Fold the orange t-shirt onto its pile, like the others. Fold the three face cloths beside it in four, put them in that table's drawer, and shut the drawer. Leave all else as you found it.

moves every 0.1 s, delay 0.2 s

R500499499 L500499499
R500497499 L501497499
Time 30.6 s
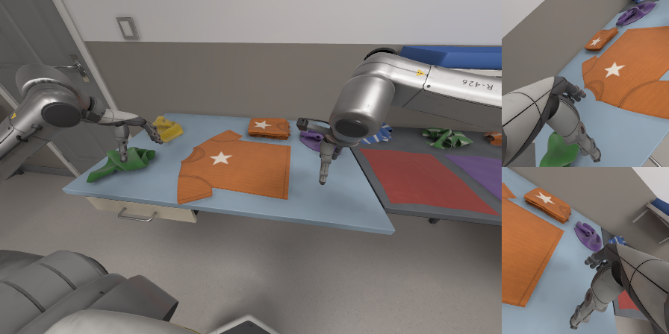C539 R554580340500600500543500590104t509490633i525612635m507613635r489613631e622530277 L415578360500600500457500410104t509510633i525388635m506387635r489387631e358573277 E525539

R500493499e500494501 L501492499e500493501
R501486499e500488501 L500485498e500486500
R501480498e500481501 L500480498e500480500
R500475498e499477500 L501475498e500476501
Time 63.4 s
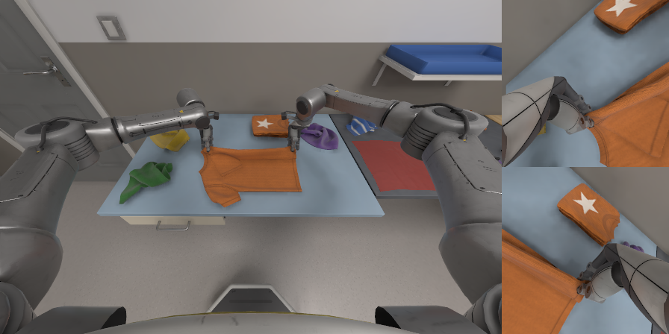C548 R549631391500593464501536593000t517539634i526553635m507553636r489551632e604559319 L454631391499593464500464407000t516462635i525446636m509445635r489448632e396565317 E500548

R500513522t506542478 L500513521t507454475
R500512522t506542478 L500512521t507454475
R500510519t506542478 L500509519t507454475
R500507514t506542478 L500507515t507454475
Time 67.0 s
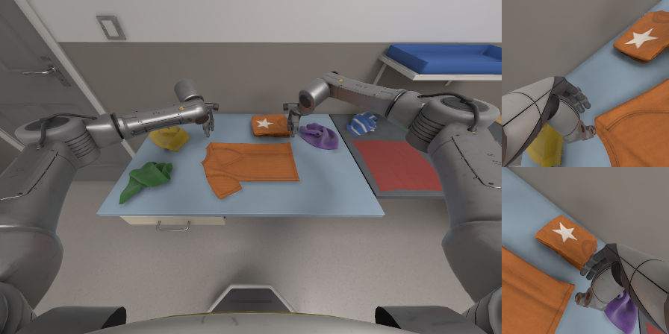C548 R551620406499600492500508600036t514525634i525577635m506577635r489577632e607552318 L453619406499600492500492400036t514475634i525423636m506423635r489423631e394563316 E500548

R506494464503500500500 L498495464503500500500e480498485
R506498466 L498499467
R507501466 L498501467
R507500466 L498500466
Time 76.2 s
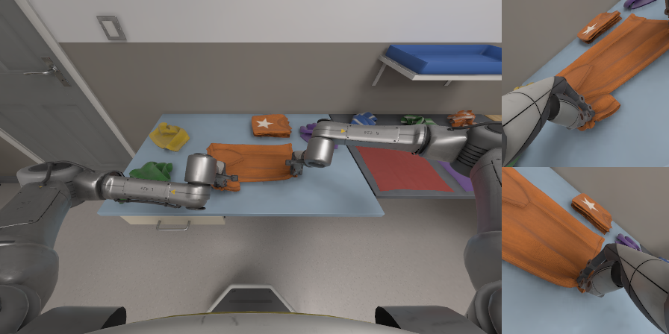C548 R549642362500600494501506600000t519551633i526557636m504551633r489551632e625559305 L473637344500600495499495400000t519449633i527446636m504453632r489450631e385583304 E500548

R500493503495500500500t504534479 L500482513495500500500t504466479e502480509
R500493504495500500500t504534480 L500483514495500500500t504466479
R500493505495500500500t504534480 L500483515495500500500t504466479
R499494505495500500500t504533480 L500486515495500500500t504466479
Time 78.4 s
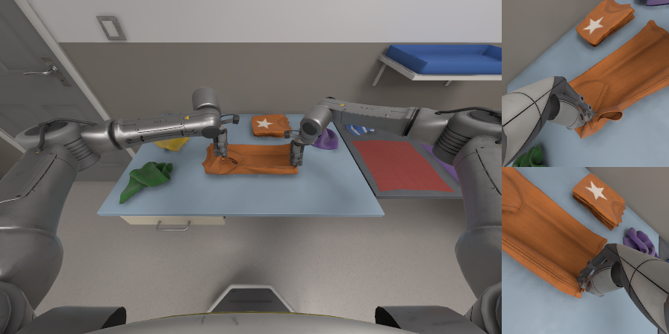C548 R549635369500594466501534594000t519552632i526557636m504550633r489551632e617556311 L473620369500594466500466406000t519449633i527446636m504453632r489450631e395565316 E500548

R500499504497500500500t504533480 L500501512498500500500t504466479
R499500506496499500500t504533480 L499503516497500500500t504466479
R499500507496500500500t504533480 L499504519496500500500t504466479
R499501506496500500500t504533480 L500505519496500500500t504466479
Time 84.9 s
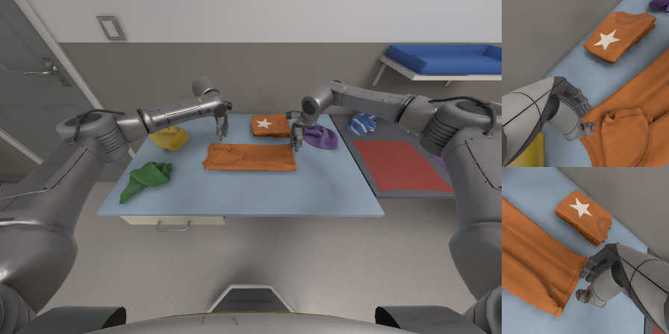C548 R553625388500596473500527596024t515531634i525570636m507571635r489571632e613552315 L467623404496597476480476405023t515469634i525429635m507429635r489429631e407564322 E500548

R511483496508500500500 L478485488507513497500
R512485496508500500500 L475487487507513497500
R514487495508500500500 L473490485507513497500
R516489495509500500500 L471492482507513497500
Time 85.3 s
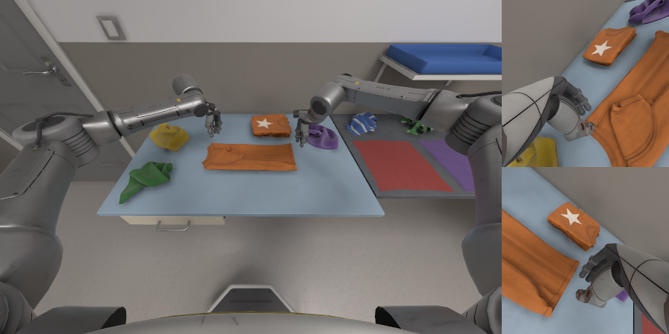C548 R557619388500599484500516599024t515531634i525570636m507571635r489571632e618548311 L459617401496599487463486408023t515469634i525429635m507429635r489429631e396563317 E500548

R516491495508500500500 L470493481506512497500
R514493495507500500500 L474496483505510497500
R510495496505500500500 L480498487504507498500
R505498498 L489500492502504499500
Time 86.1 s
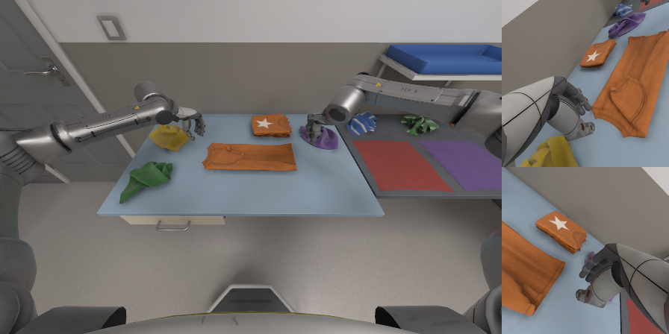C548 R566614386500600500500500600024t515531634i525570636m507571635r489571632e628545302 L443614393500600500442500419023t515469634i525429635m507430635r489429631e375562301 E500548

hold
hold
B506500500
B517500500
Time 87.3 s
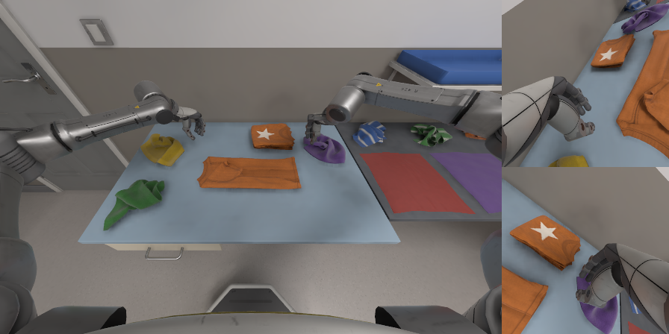C548 R566614386500600499500501600024t515531634i525570636m507571635r489571632e628545299 L443614392500600500442500418023t515469634i525429635m507429635r489429631e375562299 E500548

hold
hold
hold
hold
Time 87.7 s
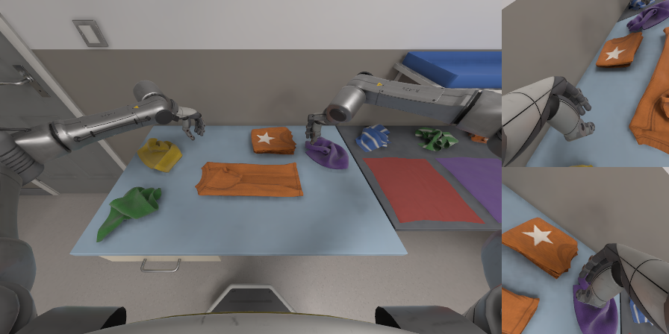C548 R566614385500600499500501600024t515531634i525570636m507571635r489571632e629544301 L443614392500600500442500418023t515469634i525429635m507429635r489429631e374562300 E500548

hold
hold
hold
hold
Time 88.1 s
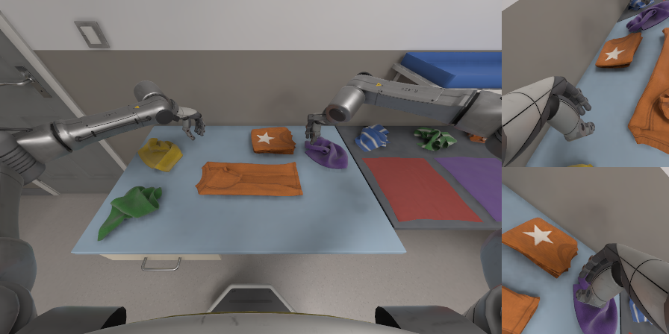C548 R566614386500600499500501600024t515531634i525570636m507571635r489571632e628545302 L443614393500600500442500418023t515469634i525429635m507429635r489429631e375562301 E500548

hold
hold
R500499498 L502499499t500502500i500499500m500498500r500499500
R500499492500499500500t499496500i500504500m500504500r500504500 L511499497500501500500t499505500i500495500m500495500r500495500
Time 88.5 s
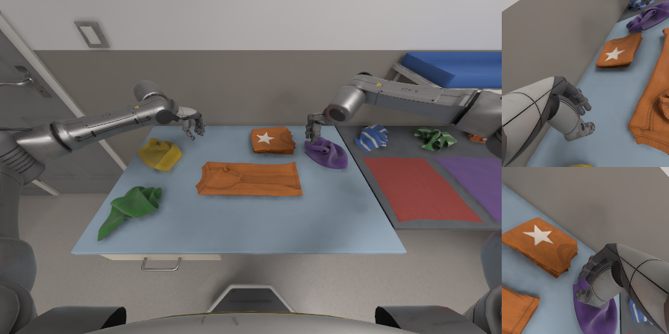C548 R566614386500600500500500600024t515531634i525570636m507571635r489571632e628545302 L443614393500600500442500418023t515469634i525429635m507429635r489429631e375562301 E500548

R500499485500497500500t499494500i500506500m500506500r500506500 L523499495500502500500t499506500i500494500m500494500r500494500
R500500477500495500500 L536499493500503500500
R499500472500494500500 L544500492500503501500
R498500471500494500500 L548500492499503501500
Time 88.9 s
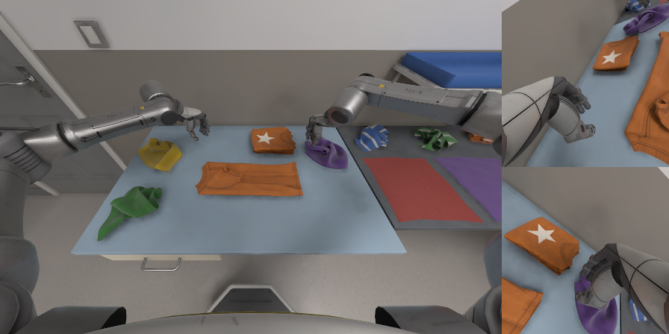C548 R566614380500600500496500600034t514526634i525575636m507576635r489576632e631544299 L452614391500600500440500420035t514475634i525424635m507424635r489423631e378563304 E500548

R497501473500494500500 L548500492499504500500
R496502473500494500500 L547501492500504500500
R496503474500494500500 L546502491500504500500e527504518
R495503475499494501500 L546501491500504500500
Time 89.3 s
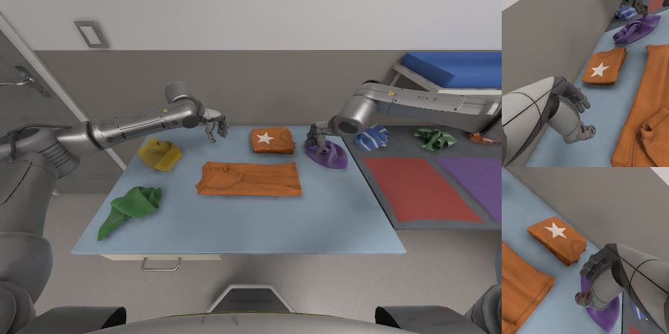C548 R564615369500600500487500599036t514525634i525576636m507577635r489577632e636543293 L472615388499600499436498423036t514475634i525423635m507423635r489423631e388566312 E500548

R495503476499494501500 L545502491500504500500
R494503477500494500500 L544503491500504500500
R494504477500494500500 L544503491500503500500
R493504479500494500500 L543503491500503500500
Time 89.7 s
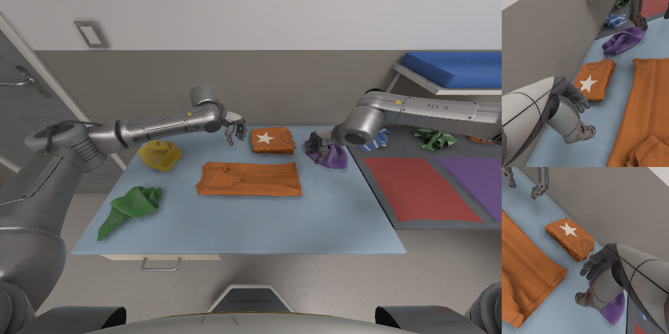C548 R562617359500600500479500598036t514525634i525576636m507577635r489577632e639543289 L491616385498600498432498427036t514475634i525423635m507423635r489423631e400568319 E500548

R493504480499494500500 L543504491500504500500
R492505481499494500500 L543504491500504500500
R492506481500494500500 L543504491500504500500
R491507482500494500500 L542506491500503500500e535502509
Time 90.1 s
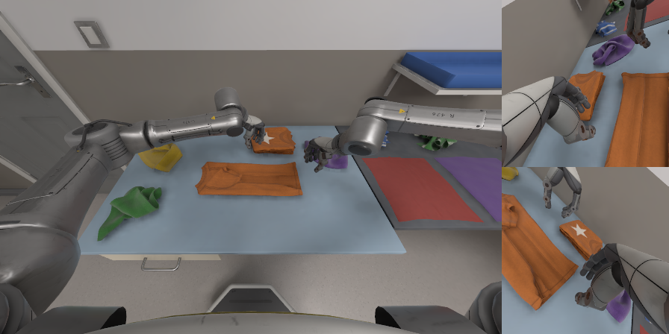C548 R560619351500600500470500595036t514525634i525576636m507577635r489577632e641543286 L510618381497600498428497431036t514475634i525423635m507423635r489423631e414571324 E500548

R490508483500493500500 L541508491500502500500
R488511485500493500500 L540511490500502500500
R486515486500493500500 L540516490500502500500
R484519486500492500500 L540520491500502500500
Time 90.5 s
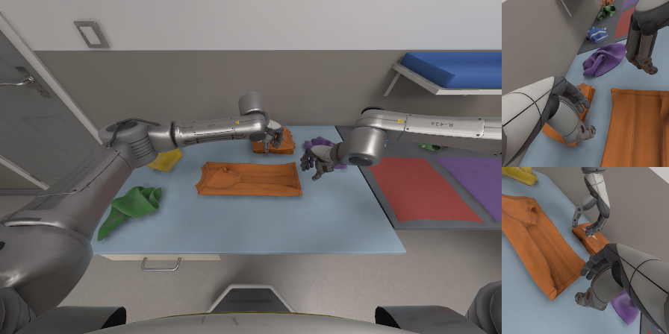C548 R556622345500600500462500593036t514525634i525576636m507577635r489577632e641544285 L526621378497600497426496433036t514475634i525423635m507423635r489423631e425571327 E500548

R484520487500492500500 L538523491
R486517490500494500500e493510511 L530520492500501500500
R489512493500496500500e495507509 L521514493
R493505496 L510506496
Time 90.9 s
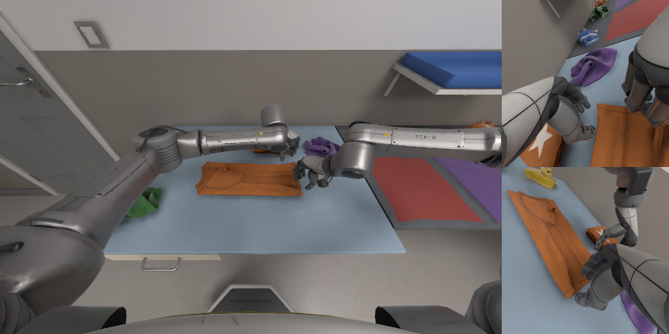C548 R550630340500600500452500588036t514525634i525576636m507577635r489577632e639549288 L542630375496600496424495435036t514475634i525423635m507423635r489423631e441577327 E500548

R497502498
hold
L499499499
hold
hold
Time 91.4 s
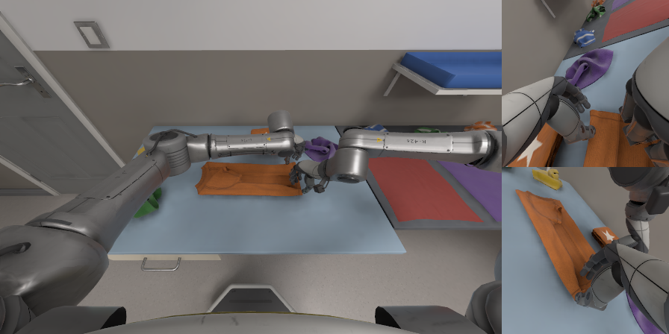C548 R548633339500600500450500587036t514525634i525576636m507577635r489577632e638551290 L547633374496600497424495436036t514475634i525423635m507423635r489423631e446579326 E500548

R499498499
hold
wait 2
R499507499 L499507498
R499515499 L499514497
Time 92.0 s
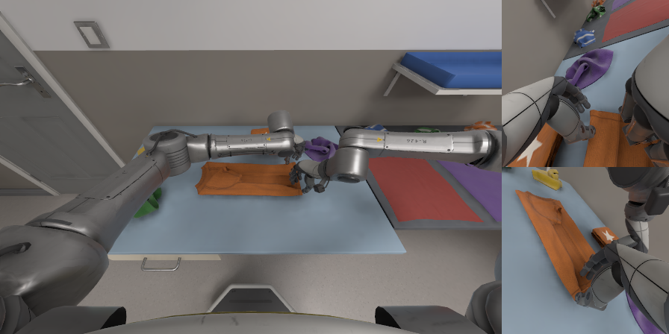C548 R548633339500600500450500587036t514525634i525576636m507577635r489577632e638551290 L547633374496600497424495436036t514475634i525423635m507423635r489423631e446579326 E500548

R499519499 L499518496500501500500
R499517499 L499516497
R499510499 L499510498
hold
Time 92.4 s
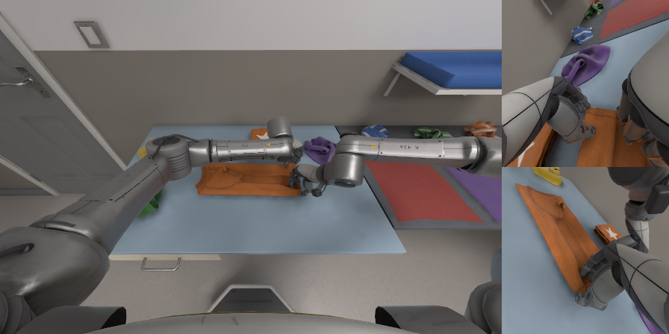C548 R548640339500600500450500587036t514525634i525576636m507577635r489577632e637556291 L547640373496600497423495436036t514475634i525423635m507423635r489423631e447583325 E500548

hold
hold
L499499499
hold
L498499499
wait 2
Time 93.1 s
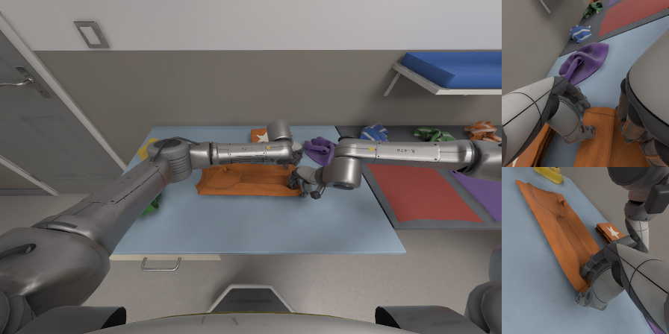C548 R548641339500600500450500587036t514525634i525576636m507577635r489577632e637557291 L547641373496600497423495436036t514475634i525423635m507423635r489423631e447584325 E500548

hold
R499500499 L499500499
R499501499
R499501499 L499501499
R499502499 L499501499
R499502499 L499501499
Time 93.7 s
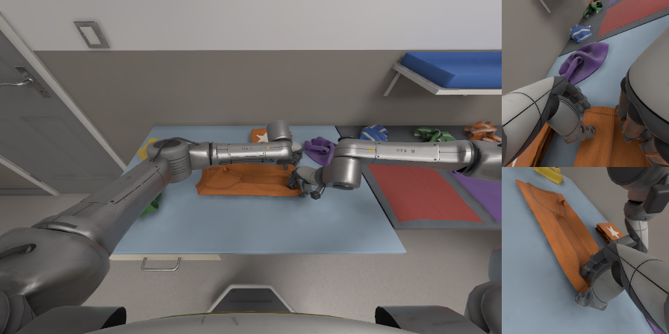C548 R548641339500600500450500587036t514525634i525576636m507577635r489577632e637557291 L546641373496600497423495436036t514475634i525423635m507423635r489423631e446584325 E500548

R499501499
R499500499 L499500499
R499501499 L499501499
hold
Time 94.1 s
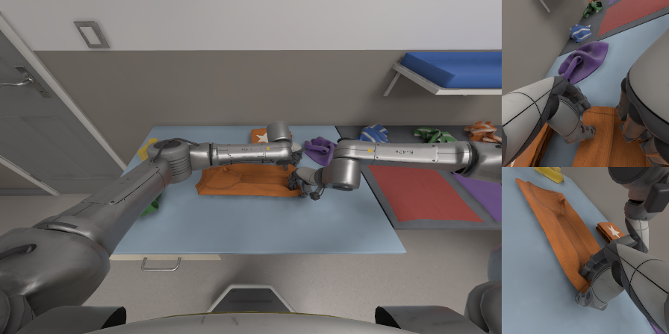C548 R548642339500600500450500587036t514525634i525576636m507577635r489577632e637558291 L546642373496600497423495436036t514475634i525423635m507423635r489423631e447585324 E500548

L499500499
Ri500501500 L499500499
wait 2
R499500499
hold
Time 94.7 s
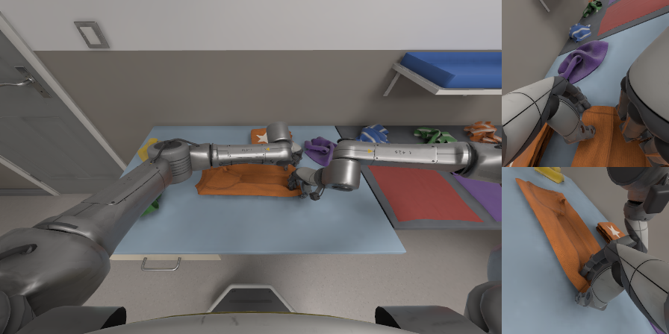C548 R548643339500600500450500587036t514525634i525576635m507576635r489577632e637558291 L546643373496600497423495436036t514475634i525423635m507423635r489423631e447585324 E500548

Rt501503500i500497500m500497500r500496500 L499500499t500497500i500502500m500503500r500503500
R499501500t501505500i500495500m500495500r500494500 Lt501496500i500503500m500505500r500505500
L499501499i500503500
R499501499t501504500i500495500m500495500r500494500 Lt501496500i500504500m500505500r500505500
Rt501504500i500495500m500495500r500494500 L500502499m500505500r500504500
Ri500495500r500494500 Li500504500m500505500r500504500
R500502499t501504500i500494500m500496500r500494500 Lt501496500i500504500m500505500r500504500
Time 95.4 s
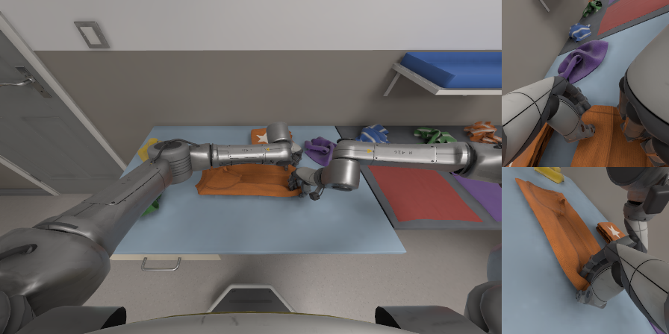C548 R548643339500600501450499587026t515530634i525572636m507572635r489571632e637558292 L546643373496600497423495436029t515472634i525426635m507428635r489428631e447585324 E500548

Rt501504500i500494499m500496500r500494500 Lm500505500r500504500
Ri500493499m500496500r500494500 Lt501495500i500504500m500505500r500504500
Rt501504500i500493499m500496500r500494499 L499502499t501495500i500504500m500505500r500505500
Rt501504500i500495500m500496500r500494499 Lt501494500i500504500m500505500r500505500
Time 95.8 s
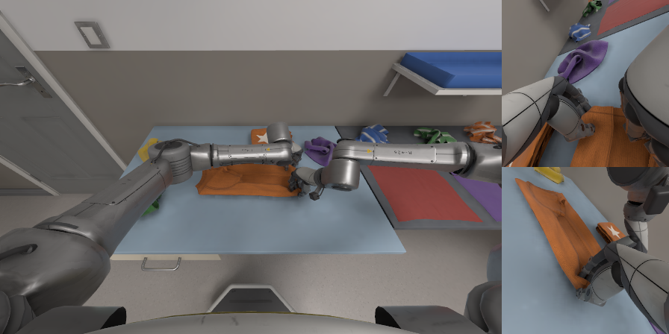C548 R548643339500600501450499587015t516535634i525566636m507566635r489562632e637558292 L547643373496600497423495436021t515471634i525431635m507436635r489434631e447585325 E500548

Ri500495500m500496500r500494500 Lt500499500i500504500m500505500r500505500
Rt501504500i500494499m500496500r500495500 Li500504500m500505500r500505500
Rt501504500i499495499m500496500r500495500 Li500504500m500505500r500505500
Rt501504500i499499499m500496500 Li500505500m500506500r500505500
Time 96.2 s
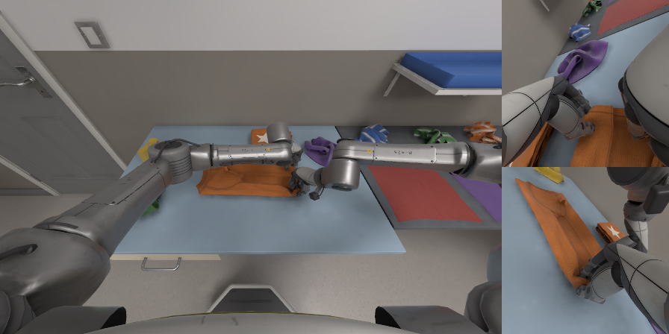C548 R548643340500600501450499587008t516538634i525562636m507561635r489555632e637558292 L546643373496600497423494436015t515470635i525436635m507441636r489440631e447585325 E500548

Rt501505500m500495500 L499501499i500505500m500506500r500505500
R499501498t501505500m500495500 Li500505500r500505500
Rt501506500m500495500 L499502499i500505500
R500502498t501507499m500500499 Li500505500
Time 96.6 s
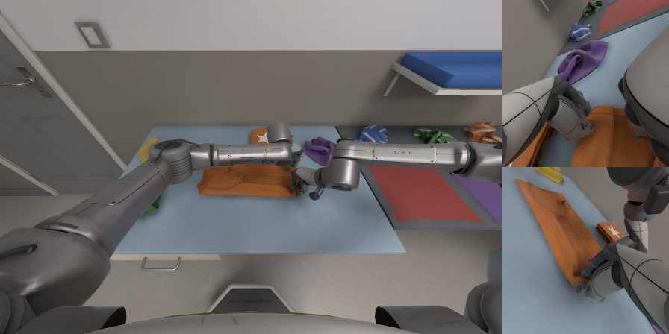C548 R548643339500600501450499587003t517541635i525561635m507558636r489551631e637558292 L546643373496600497423494436010t515470635i525441636m507447636r489446631e447585325 E500548

R500502498t501512496i499495499m499496498r500501500 Li500506499
Rt503528488i498486495m499490495 Lt501488498i499505498m499503498
R499501499499500500500t505540478i496478490m499485493 Lt503472491i497512494m499508495
Rt506543476i496476489m499484493 L499503499t505459483i495518490m499512493
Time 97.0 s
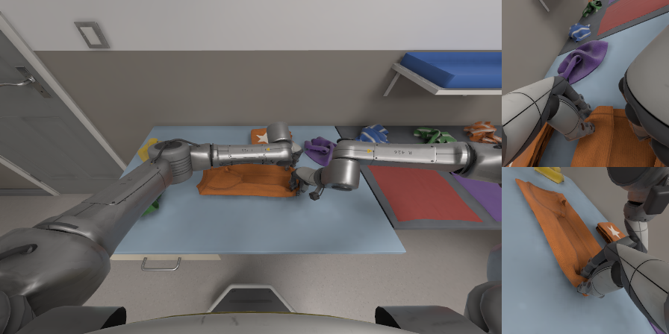C548 R548643339500600501450499587001t517543635i525562636m507558636r489552631e637558292 L546643373496600497423495436007t515470635i525447636m507448636r489448631e447585325 E500548

Rt506542476i495479489 Lt506457479i495520489m499513492
R499502498t506542476i493483491 L499502500t505458480
R499502499t506542476i495480490r500499500 Lt505459480
Rt506542476m496484492 Lt505459480i495522489
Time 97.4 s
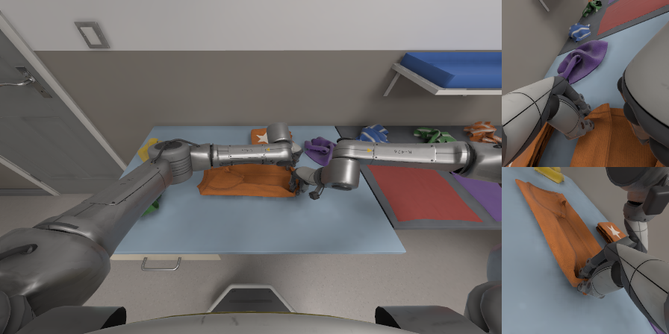C548 R548643339500600500450500587000t517544635i526558635m510558636r489552631e637558292 L546643373496600497423495436001t516465634i524448634m504449635r489448631e447585325 E500548

R499502500t506542476 Lt505459480
Rt506542476 Lt505459480
R499502500t506542476 Lt506458479i494522488
Rt506542476 Lt506458479
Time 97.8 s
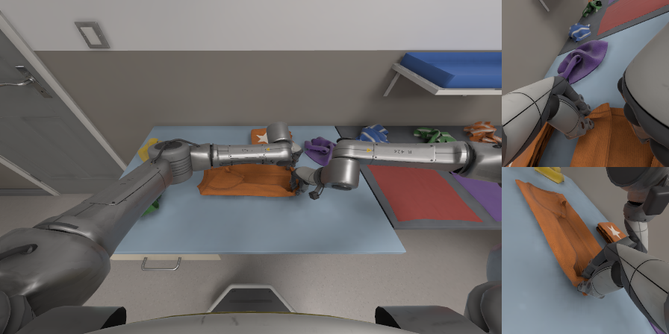C548 R548643340500600500450500587000t517544635i522559635m508558636r489552631e637558292 L546643373496600497423495436000t516465634i524448635m505449635r489448631e447585325 E500548

R499501500t506542476 L499503499t506458479
R499502500t506542476 Lt506458480
R499502500t506542476 L499502499t506458480
Rt506542476 Lt506458480
Rt506542476 Lt506458479
Rt506542476 Lt506458479
Rt506542476 Lt506458479
R499501500t506542476 Lt506458479
Rt506542476 Lt506458479
Rt506542476 Lt506458479
Rt506542476 L499503499t506458479
Rt506542476 Lt506458479
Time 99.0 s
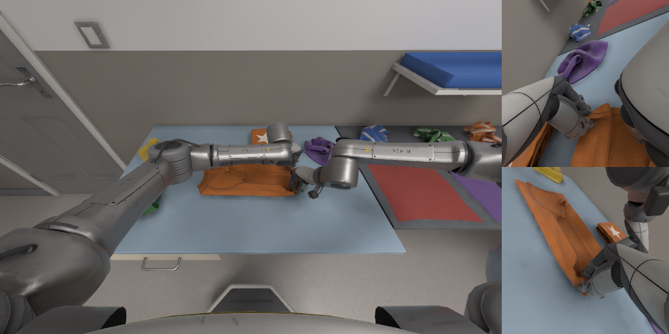C548 R547643340500600500450500587000t517544635i522559635m508557636r489551631e636558293 L546643373496600497423495436000t516465634i525448635m505448636r489448631e447585325 E500548

Rt506542476 Lt506458479
Rt506542476 Lt506458479
Rt506542476 Lt506458479
Rt506542476 Lt506458479
R499499499t506542476 L499500500t506458479
R498494499t506542476 L498495500501501499500t506458479
R496487499500502499500t506542476 L496487501501502498500t506458479
R494480499500503499500t506542476 L493480501502503497500t506458479
R492477498500503500500t506542476 L492476501502504497500t506458479
R492477498500503500500t506542476 L492476500502504498500t506458479
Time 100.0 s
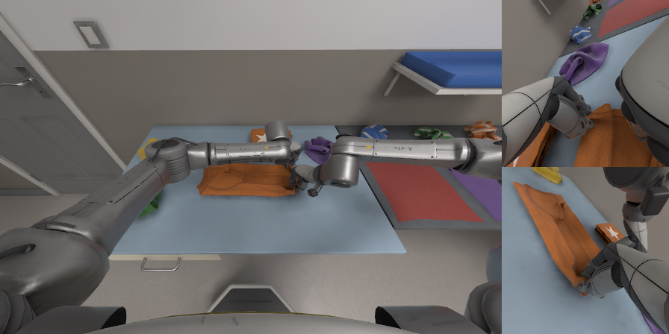C548 R546638340500600500452500588000t517544635i522559635m508557636r489551631e636556293 L545639373498600498422497438000t516465634i525448635m505448636r489448631e443583325 E500548

R491478499500503499500t506542476 L491476500501504498500t506458479
R490478499500504499500t506542476 L490477500500504498500t506458479
R488477499500504498500t506542476 L488477500500504498500t506458479
R487477499500504498500t506542476 L487477499500504499500t506458479
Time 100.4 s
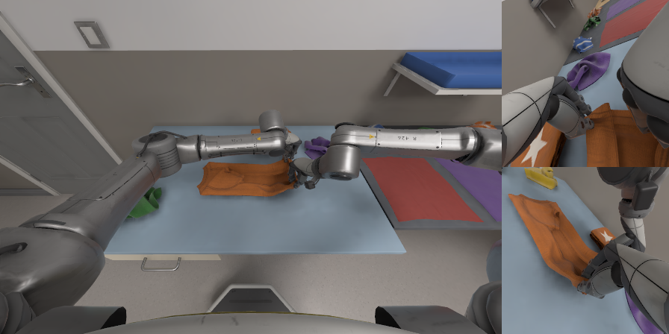C548 R543629339501600500456501590000t517544635i522559635m508557636r489551631e634552295 L542629374501600500418501443000t516464634i525448635m505448636r489448631e438579326 E500548

R486477499500504498500t506542476 L486477499500504498500t506458479
R485478499501505498500t506542476 L485477499500504498500t506458479
R484479499500505498500t506542476 L484479499500504499500t506458479e485485502
R483481499500505498500t506542476 L484481499500504499500t506458479e485486501
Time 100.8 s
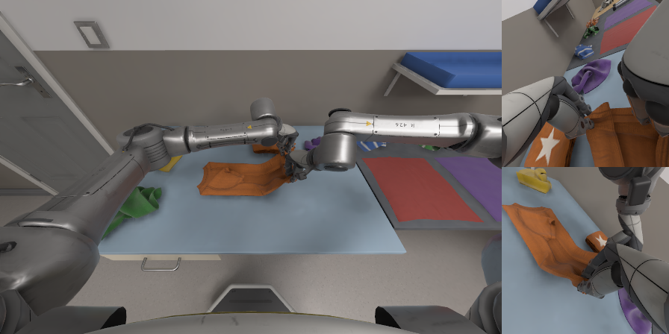C548 R537619340503600500463501593000t517544635i522559635m508557636r489551631e629549301 L536620374504600500415503448000t516464634i525448635m505448636r489448631e431574327 E500548

R483483500500504498500t506542476 L483483500500504498500t506458479e484488500
R482485500500504498500t506542476 L482485499500504498500t506458479e484492499
R481487499501505498500t506542476 L481487499500504498500t506458479
R480488499501505497500t506542476 L481488499500504498500t506458479
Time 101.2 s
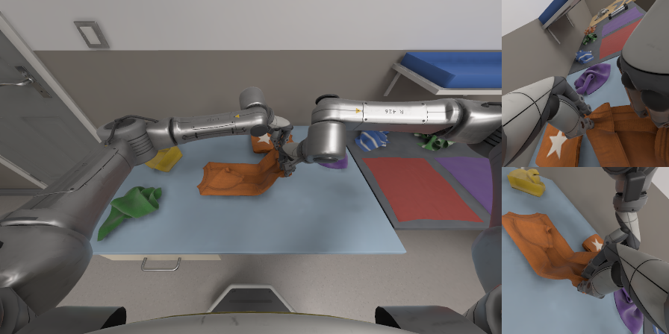C548 R531612340506600500469502595000t517544635i522559635m508557636r489551631e622546308 L530612374506600501412505453000t516464634i525448635m505448636r489448631e423569327 E500548

R479488499501505497500t506542476 L479488500500504497500t505458479
R479488499501505497500t506542476 L479489499500504497500t505458479
R478489499501505497500t506542476 L478489499500504497500t505458479
R477490498500505497500t506542476 L477489499500504497500t505458479
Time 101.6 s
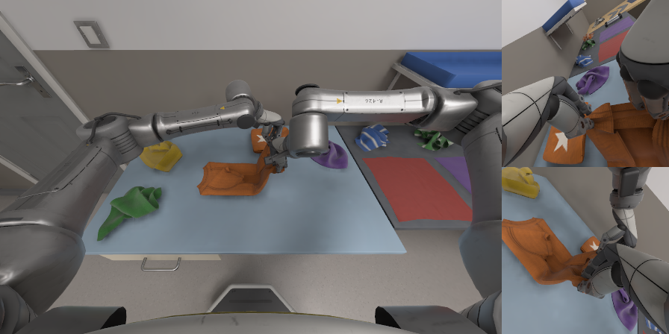C548 R523607340510600500476502597000t517544635i522559635m508557636r489551631e611544316 L522608374510600500410509458000t516464634i525448635m505448636r489448631e415567325 E500548

R476491498500505497500t506542476 L476491499500504498500t505459479
R475492499501505497500t506542476 L475492499500504498500t505459479
R474493499501505497500t506542476 L475493499500504497500t505459479
R473494499501505497500t506542476 L474493499501504497500t505459479
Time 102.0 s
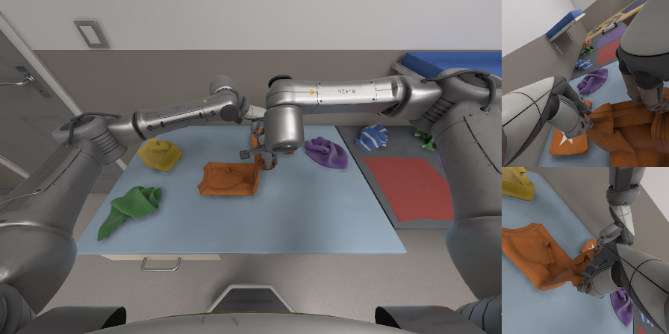C548 R514604340513599500483503598000t517544635i522559635m508557636r489551631e600542321 L513604374513599500408512462000t516464634i525448635m505448636r489448631e408566323 E500548

R476495499501504498500t506542476 L476495499501504498500t505459479
R482497499501503498500t506542476 L481497499500503498500t505459479
R489498499501502499500t506542476 L489498499t505459479
Rt506542476 L497499499500501500500t505459479
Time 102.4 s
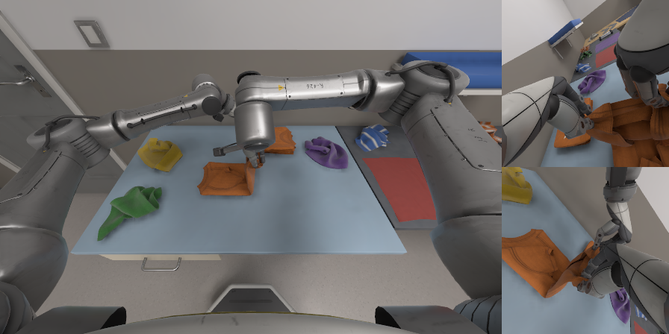C548 R504602340518598500490502599000t517544635i522559635m508558636r489551631e583540328 L503602374518598500407517468000t516464634i525448635m505448636r489448631e398566318 E500548

Rt506542476 Lt505459479
Rt506542476 Lt505459479
Rt506542476 Lt505459479
Rt506542476 L500499499t505459479
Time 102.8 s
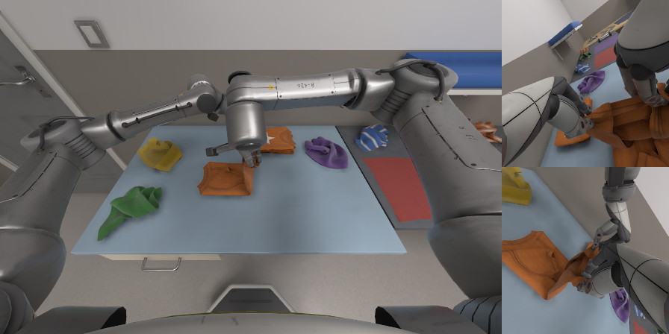C548 R502602340518598500491501600000t517544635i522559635m508558636r489551631e581540328 L501602374518598500406517469000t516464634i525448635m505448636r489448631e397566318 E500548

Rt506542476 Lt505459479
Rt506542476 Lt505459479
Rt506542476 Lt505459479
R502500499t506542476 L502499499t505459479
R502500499499501500500t506542476 Lt505459479
Rt506542476 Lt505459479
R500499499500500500500t506542476 Lt505459479
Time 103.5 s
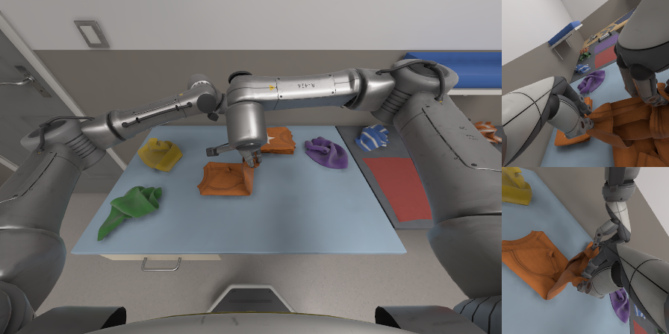C548 R503602340518598500491502600000t517544635i522559635m508558636r489551631e581540328 L502602374518598500406517469000t516464634i525448635m505448636r489448631e398566318 E500548

Rt506542476 Lt505459479
Rt506542476 Lt505459479
Rt506542476 Lt505459479
Rt506542476 Lt505459479
Rt506542476 Lt505459479
R499499498t506542476 L499499499t505459479
R494500498500499499500t506542476 L494500499500500499500t505459479
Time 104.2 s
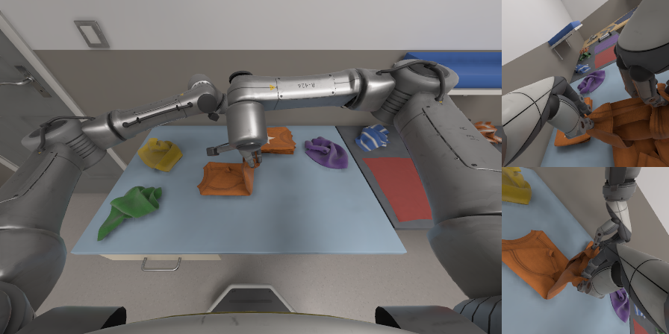C548 R503602340518598500491502600000t517544635i522559635m508558636r489551631e581540328 L502602374518598500406517469000t516464634i525448635m505448636r489448631e398566318 E500548

R487501499500499498500t506542476 L487501499500500498500t505459479
R480502499500498497500t506542476 L480502499500500497500t505459479e486502491
R476504498500497496500t506542476 L476503500500500496500t505459479e483502489
R476505498499497496500t506542476 L476505500500500495500t505459479
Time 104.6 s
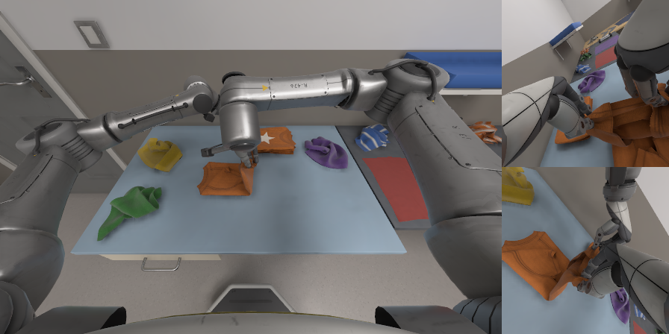C548 R499602340520598500490502599000t517544635i522559635m508558636r489551631e578540329 L498602374519598500407519469000t516464634i525448635m505448636r489448631e395566316 E500548

R477506499499497496500t506542476 L477507499500500496500t505459479
R478506499500497496500t506542476 L479506500500500496500t505459479
R479507498500497496500t506542476 L480507500500501496500t505459479
R480508498500497496500t506542476 L480508500500501496500t505459479
